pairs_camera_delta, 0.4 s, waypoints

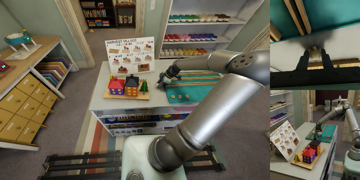R 193 -43 755, -42 53 74, -11 78 -62, 31. Base. Head -2 51. Camera 589, 0 -62 -78

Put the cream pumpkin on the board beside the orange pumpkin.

position x=+0 y=+3 z=+4 rotation rx=+0.0 ry=+0.1 rz=+0.0 grip=-31 | base forward=+0 left=+0 turn_left=+0.0
